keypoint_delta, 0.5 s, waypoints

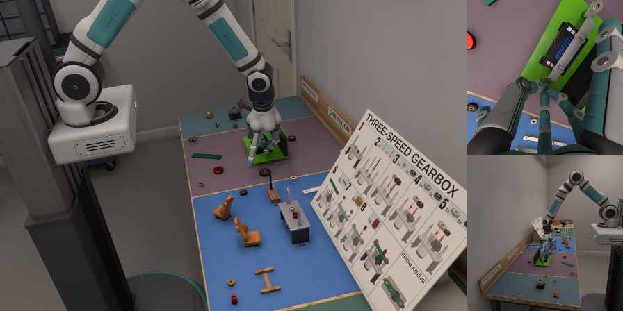R 35 643 1115, 1 98 19, 98 2 -19, 7, tips 0 -11 146, 108 -35 133, 7 9 146, -8 9 146, -109 -36 132. Base. Camera 709, -6 52 85, 99 11 0

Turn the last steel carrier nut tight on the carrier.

R501500500503506474495496526t500498501i505499495m501502501r500501500l497499497
